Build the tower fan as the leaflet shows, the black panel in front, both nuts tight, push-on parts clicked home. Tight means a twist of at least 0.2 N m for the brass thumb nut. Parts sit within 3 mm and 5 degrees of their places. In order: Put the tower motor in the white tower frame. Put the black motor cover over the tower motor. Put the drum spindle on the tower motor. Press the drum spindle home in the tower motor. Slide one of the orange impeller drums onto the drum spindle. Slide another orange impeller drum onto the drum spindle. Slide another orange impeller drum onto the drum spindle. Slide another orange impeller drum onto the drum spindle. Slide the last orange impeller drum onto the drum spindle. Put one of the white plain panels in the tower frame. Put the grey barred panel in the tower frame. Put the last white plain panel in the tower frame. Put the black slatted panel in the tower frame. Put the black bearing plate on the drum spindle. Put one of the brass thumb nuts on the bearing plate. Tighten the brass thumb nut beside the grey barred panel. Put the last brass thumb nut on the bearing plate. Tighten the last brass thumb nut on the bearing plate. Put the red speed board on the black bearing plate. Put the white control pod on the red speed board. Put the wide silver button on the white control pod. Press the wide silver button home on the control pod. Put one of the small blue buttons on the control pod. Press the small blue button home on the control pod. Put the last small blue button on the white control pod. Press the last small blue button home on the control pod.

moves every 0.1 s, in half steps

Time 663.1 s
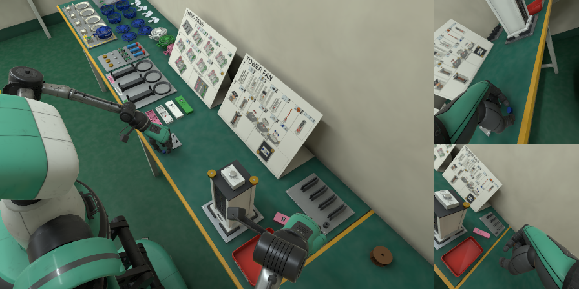C552 R532664306499600500567500574005t515533625i515561626m507543574r490540566l479539560e474647222 L433743431500600500402500521008t515470624i515436625m507456575r490460566l478461560e336656437

Lt500496500i501505500
Lt500496500i501505500
Lt500496500i501505500
Lt500499500i500502500
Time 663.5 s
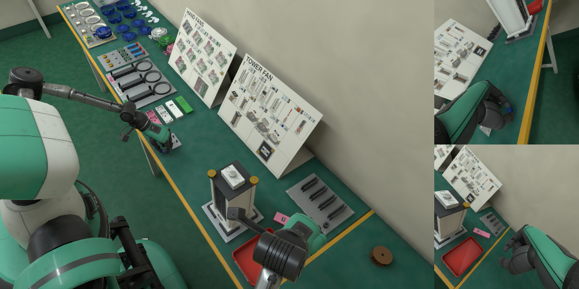C552 R532664306499600500567500574005t515533625i515561626m507543574r490540566l479539560e474647222 L433743431500600499402500521003t515466625i516441626m507456575r490460566l478461560e336656437

Lt500495498i500505498m500500498r500500499l501500499
L499500502t500493497i501507497m500500497r500500497l501500497
Lt500491498i501508498m500500497
Lt501492498m500500497r500500497l501500497
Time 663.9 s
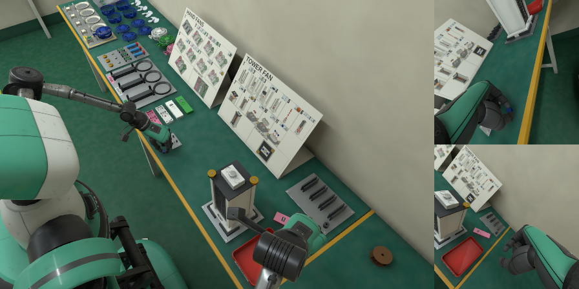C552 R532664306499600500567500574005t515533625i515561626m507543574r490540566l479539560e474647222 L433743431500600499402500521001t515465624i516442625m507456572r490460564l479461557e336656437

Li501508498m500500497r500500497
Lm500500497l500500498
hold
hold
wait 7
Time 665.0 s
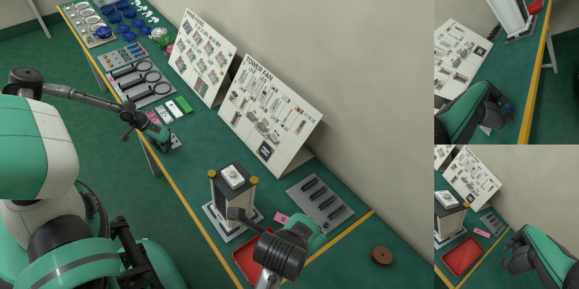C552 R532664306499600500567500574005t515533625i515561626m507543574r490540566l479539560e474647222 L433743431500600499402500521001t515465624i516442626m507456568r490460561l479461555e336656437

L498480499
L498460499
L500438500
L502426497
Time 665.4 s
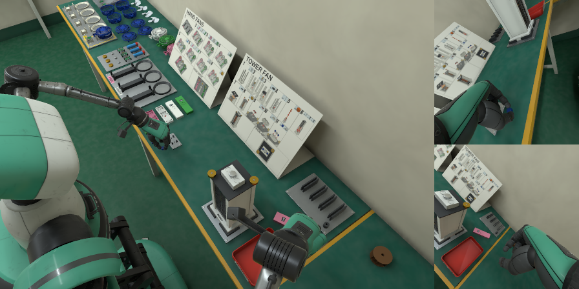C552 R532664306499600500567501574005t515533625i515561626m507543574r490540566l479539560e474647222 L433735431500600500402500521001t515465624i516442626m507456568r490460561l479461555e333653436

L516418482500496500500
L531416467500490500500
L544418454500486500500
L555424445499482502500
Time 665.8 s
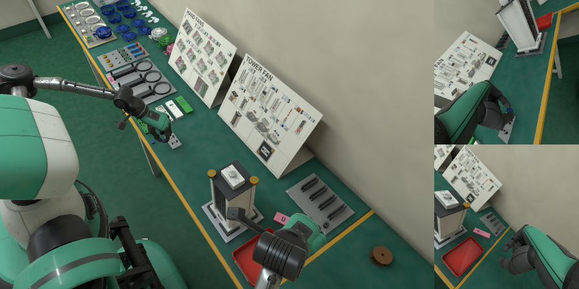C552 R532664306499600500567500574005t515533625i515561626m507543574r490540566l479539560e474647222 L439717425500600500401500515001t515465624i516442626m507456568r490460561l479461555e334652436

L558426440499482502500
L557424441500482500500
L557424441501482498500
L558424440500480500500e592506524
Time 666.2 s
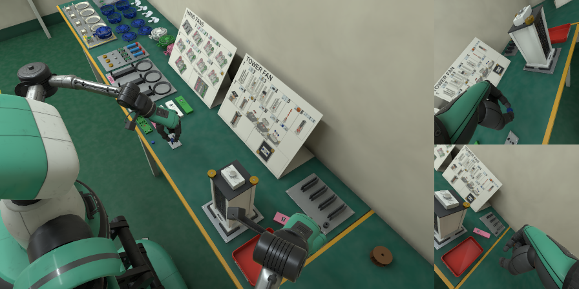C552 R532664306499600500567501574005t515533625i515561626m507543574r490540566l479539560e474647222 L451701412500600500400500501001t515465624i516442626m507456568r490460561l479461555e348656442

L558426440500480500500
L557426441500482500500
L555426440500482500500
L555424440500482500500
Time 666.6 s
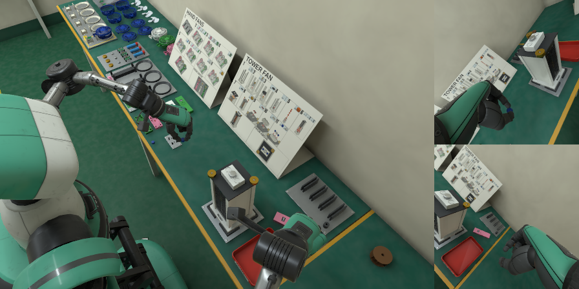C552 R532664306499600500567501574005t515533625i515561626m507543574r490540566l479539560e474647222 L464685400499600500401499487001t515465624i516442626m507456568r490460561l479461555e371655444

L556426439500482500500
L556426439500482500500e613460473
L556426439500482500500e608452462
L556428439501482498500e599450454
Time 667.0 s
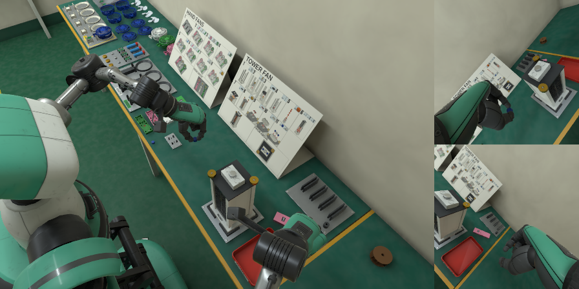C552 R532664306499600500567501574005t515533625i515561626m507543574r490540566l479539560e474647222 L476669387499600500404499473001t515465624i516442626m507456568r490460561l479461555e396647439

L559442434501480498500e596454443
L565460428500480500500e594458432
L569492426500480500500
L571522427501478498500
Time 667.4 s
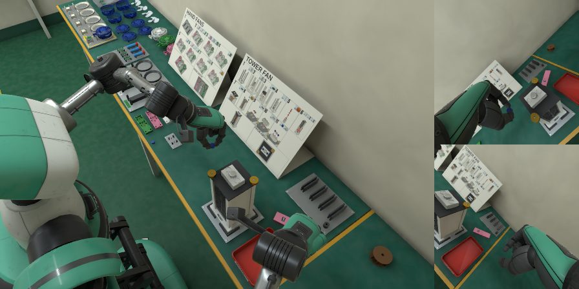C552 R532664306499600500567501574005t515533625i515561626m507543574r490540566l479539560e474647222 L490661372499600500409499459001t515465624i516442626m507456568r490460561l479461555e416638424

L569544430499480497500e561478428
L562554437499482497500e547482435
L544552454499488497500
L526548471499492497500
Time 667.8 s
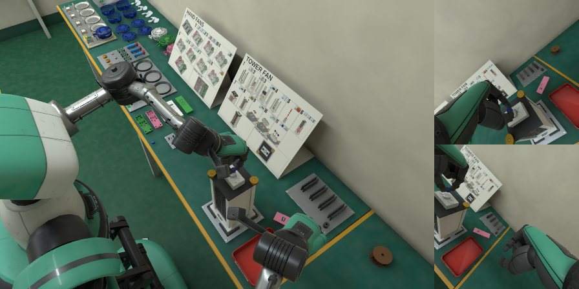C552 R532664306499600500567500574005t515533625i515561626m507543574r490540566l479539560e474646222 L503671359499600500415499447001t515465624i516442626m507456568r490460561l479461555e428636410

L511530490
L503510499
hold
hold
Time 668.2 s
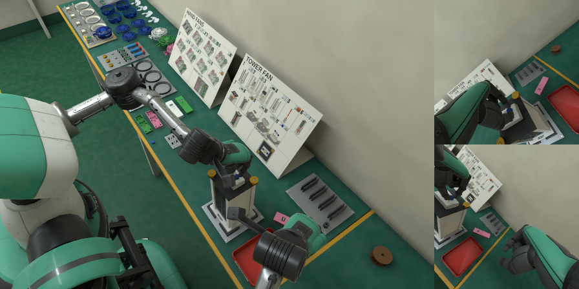C552 R532664306499600500567501574005t515533625i515561626m507543574r490540566l479539560e474646222 L505675358500600500416500446001t515465624i516442626m507456568r490460561l479461555e429638409

L500500500
hold
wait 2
L501508503
L502516504
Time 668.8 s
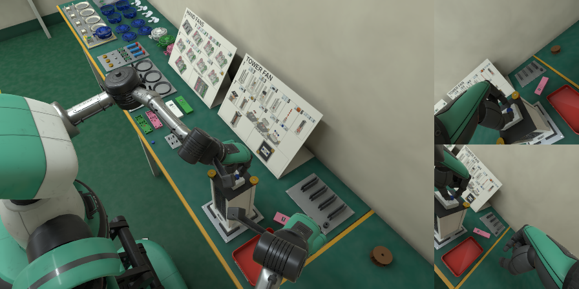C552 R532664306499600500567500574005t515533625i515561626m507543574r490540566l479539560e474646222 L505676358500600500416500446001t515465624i516442626m507456568r490460561l479461555e429639409

L501514503
hold
hold
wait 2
L499502502
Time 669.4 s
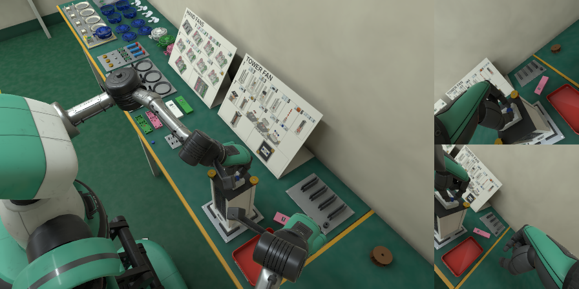C552 R532664306499600500567500574005t515533625i515561626m507543574r490540566l479539560e474646222 L505678358500600500416500446001t515465624i516442626m507456568r490460561l479461555e429640409

L499506502
L499508502
L498508499
L498508499
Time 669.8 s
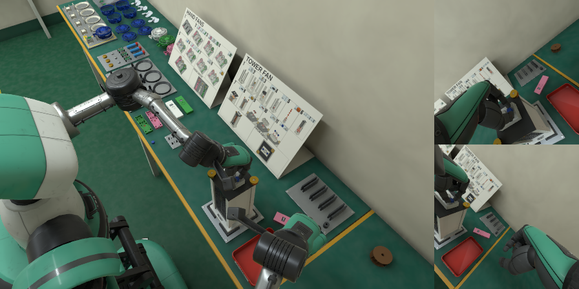C552 R532664306499600500567500574005t515533625i515561626m507543574r490540566l479539560e474646222 L505679358500600500416500446001t516465624i516442626m507456568r490460561l479461555e429640410

L500506500
L500498500
hold
hold
